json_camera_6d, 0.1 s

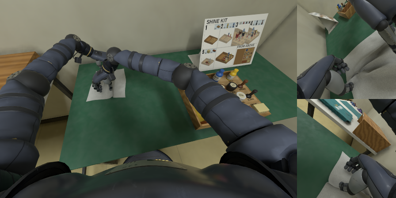R -249 -56 607, -1 54 84, -99 13 -9, 40, tips 15 19 124, 21 74 125, 4 74 125, -13 75 122, -27 77 110. L -275 -202 712, -1 44 90, -99 14 -8, 36, tips 15 -21 124, 21 -72 125, 4 -72 126, -13 -73 122, -27 -75 109. Base. Head -3 57. Camera 526, 0 -54 -84
{"right": {"position": [-0.249, -0.056, 0.607], "rotation": [0.155, 0.829, -0.537, -0.988, 0.125, -0.092], "gripper": 0.040, "thumb": [0.015, 0.019, 0.124], "index": [0.021, 0.074, 0.125], "middle": [0.004, 0.074, 0.125], "ring": [-0.013, 0.075, 0.122], "little": [-0.027, 0.077, 0.110]}, "left": {"position": [-0.275, -0.202, 0.712], "rotation": [0.156, 0.887, -0.435, -0.988, 0.137, -0.075], "gripper": 0.036, "thumb": [0.015, -0.021, 0.124], "index": [0.021, -0.072, 0.125], "middle": [0.004, -0.072, 0.126], "ring": [-0.013, -0.073, 0.122], "little": [-0.027, -0.075, 0.109]}, "base": [0.000, 0.000, 0.000], "head": [-0.051, 1.002]}

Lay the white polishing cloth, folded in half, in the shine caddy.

{"right": {"position": [-0.249, -0.056, 0.607], "rotation": [0.155, 0.829, -0.537, -0.988, 0.125, -0.092], "gripper": 0.039, "thumb": [0.015, 0.020, 0.124], "index": [0.021, 0.073, 0.125], "middle": [0.004, 0.074, 0.125], "ring": [-0.013, 0.075, 0.122], "little": [-0.027, 0.077, 0.110]}, "left": {"position": [-0.277, -0.205, 0.718], "rotation": [0.156, 0.903, -0.401, -0.988, 0.140, -0.069], "gripper": 0.036, "thumb": [0.015, -0.021, 0.124], "index": [0.021, -0.072, 0.125], "middle": [0.004, -0.072, 0.126], "ring": [-0.013, -0.073, 0.122], "little": [-0.027, -0.075, 0.109]}, "base": [0.000, 0.000, 0.000], "head": [-0.053, 0.999]}
